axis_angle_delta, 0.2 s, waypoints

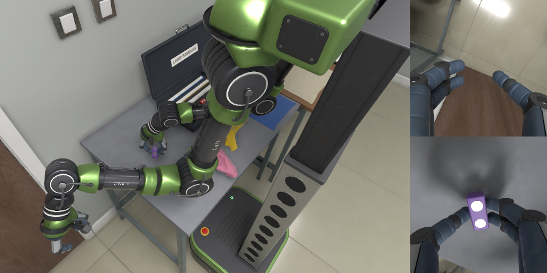R 419 186 835, 0 0 -100, -76 -65 0, 17, tips 0 -17 144, 12 16 146, -12 17 146. L 303 609 959, 0 0 -100, -34 94 0, 37, tips 0 28 146, 12 -26 147, -12 -26 147. Base. Camera -123 614 1761, 36 -52 -77, -78 -62 5

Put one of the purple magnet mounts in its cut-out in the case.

right position: -0.3 -2.2 2.8; rotation: -0.04 0.08 -1.00 6.5; gripper: 0.2; thumb: 0.0 1.4 -0.6; index: 0.0 -1.1 -0.4; middle: 0.0 -1.1 -0.4
left position: 0.0 0.0 0.0; gripper: 3.7; thumb: 0.0 0.1 0.0; index: 0.0 0.1 0.0; middle: 0.0 0.1 0.0
base: 0.0 0.0 0.0
